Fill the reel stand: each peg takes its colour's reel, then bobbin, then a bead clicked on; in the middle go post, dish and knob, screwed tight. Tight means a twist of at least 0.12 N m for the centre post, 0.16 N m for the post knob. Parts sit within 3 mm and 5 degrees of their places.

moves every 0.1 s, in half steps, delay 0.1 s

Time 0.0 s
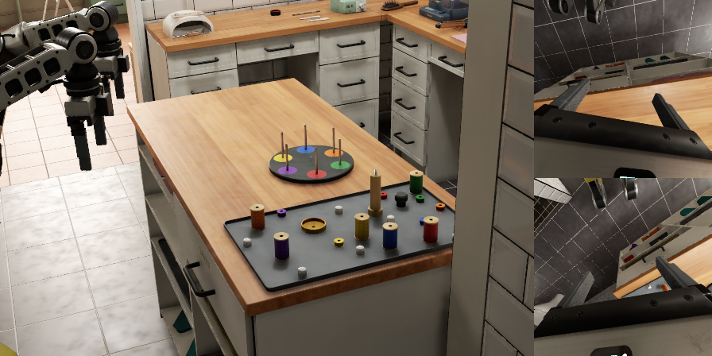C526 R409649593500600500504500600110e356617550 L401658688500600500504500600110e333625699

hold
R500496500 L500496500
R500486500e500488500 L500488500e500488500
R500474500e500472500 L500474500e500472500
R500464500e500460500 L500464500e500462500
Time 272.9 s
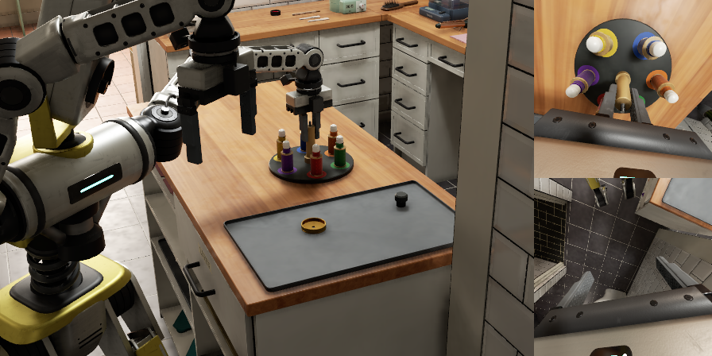C526 R479610505500600500560500580110e412578500 L519695712500600500589500545023e459631673

L500500500500518500500
L500500500500496500500
hold
hold
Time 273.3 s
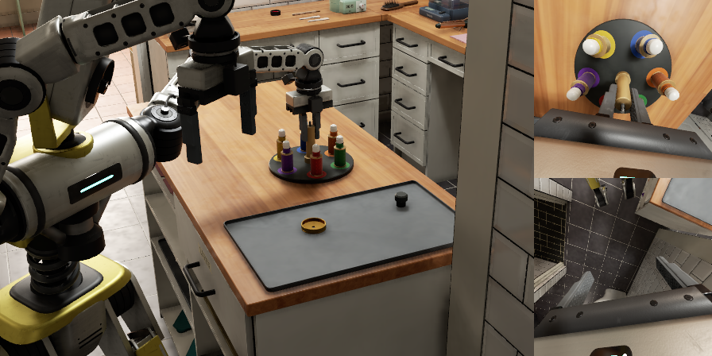C526 R479610505500600500560500580110e412578500 L519695712500600500591500542023e459631673

hold
hold
L500500500500518500500
L500500500500536500500
L500500500500544500500
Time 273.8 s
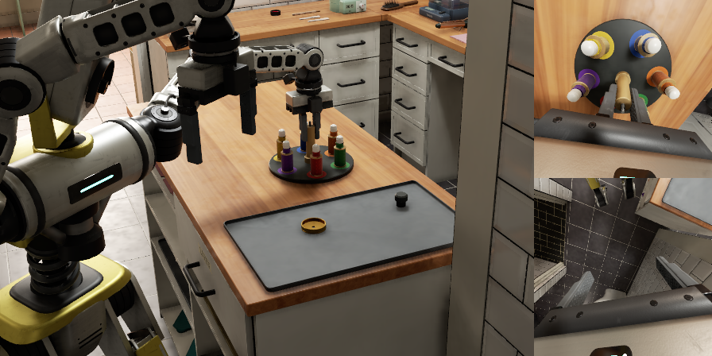C526 R479610505500600500560500580110e412578500 L519695712500600500594500534023e459631673

L500500500500542500500
L500500500500532500500
L500500500500520500500
L500500500500512500500
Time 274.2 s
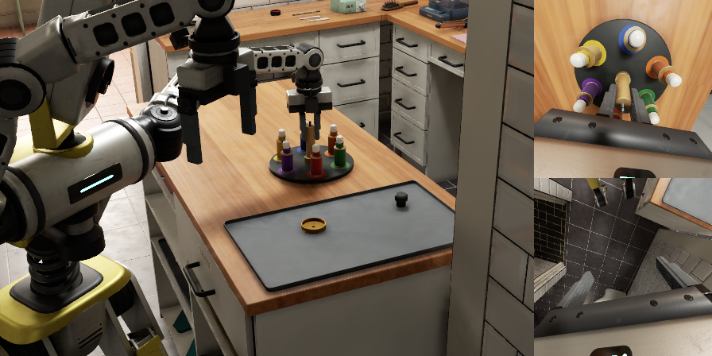C526 R479610505500600500560500580110e412578500 L519695712500600500600500508023e459632673

hold
hold
L501500498500502500510
hold
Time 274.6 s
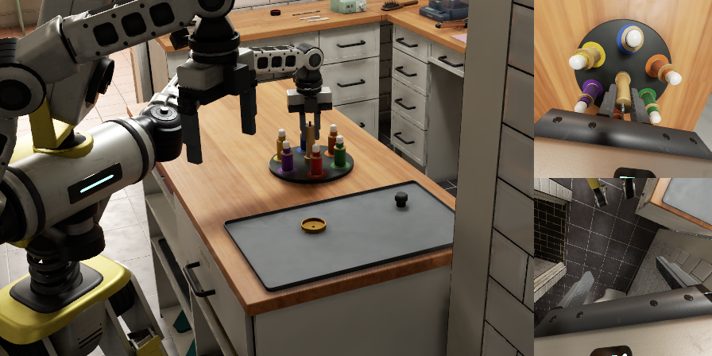C526 R479610505500600500560500580110e412578500 L519695712500600500600500506022e459632673

hold
hold
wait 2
L499468502
L498436499
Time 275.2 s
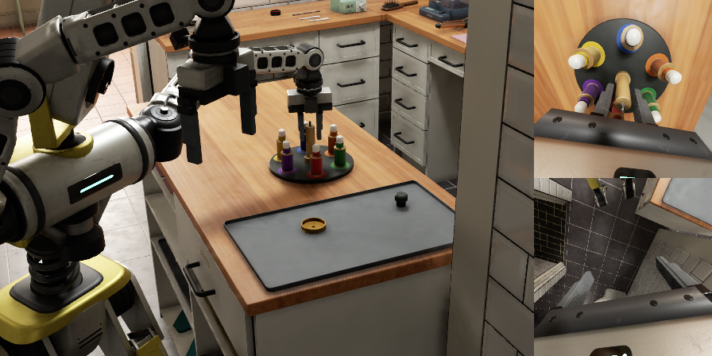C526 R479610505500600500560500580110e412578500 L519695712500600500600500505032e459632673

L497418486
L499422468500500500506
L501464441
L500510415500500500504
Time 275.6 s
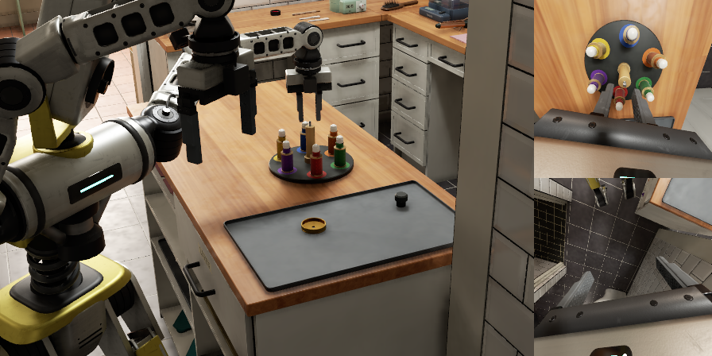C526 R479610505500600500560500580110e412578500 L519679709500600500600500506038e456626673

L498534403
L497538401500500500504e474488501
L497538401e481490499
L497538401497500501505
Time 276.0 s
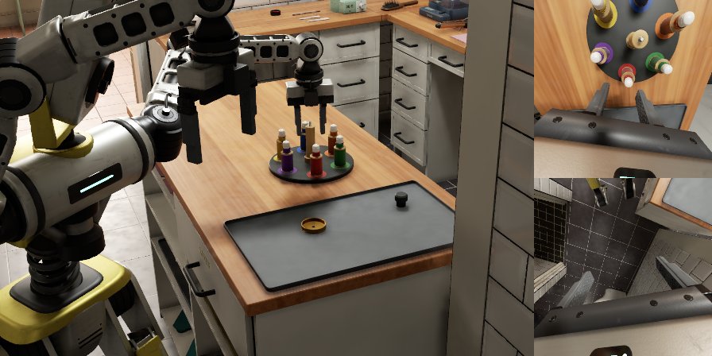C526 R479610505500600500560500580110e412578500 L518684688500600501600500506046e448624673

L499538401
L498536403498500499504
L498536403
L498536403500500500504
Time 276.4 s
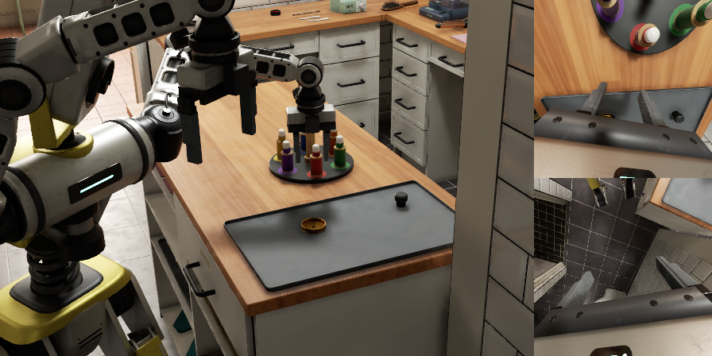C526 R479610505500600500560500580110e412578500 L518692667500600500600500506055e447623673

L498538403
L498536403500500500504
L498536403
L498534408
